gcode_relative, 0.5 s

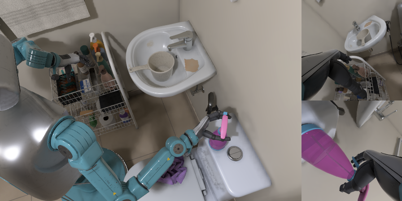R 420 -643 487, 33 -95 0, 95 33 1, 76, tips 15 2 124, 21 97 125, 4 88 125. L 375 55 529, 0 0 -100, -97 26 0, 96, tips 15 12 123, 21 -106 124, 4 -106 125. Camera 9 -618 1396, 38 30 -88, 46 -88 -10

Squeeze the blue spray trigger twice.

T1 G91 G1 X0.0 Y0.0 Z0.0 A0.0 B0.0 C0.0 S96.0
T1 M100 (thumb) 1.1 -2.9 0.0
T1 M100 (index) -1.1 0.4 0.1
T1 M100 (middle) 0.5 9.7 0.6
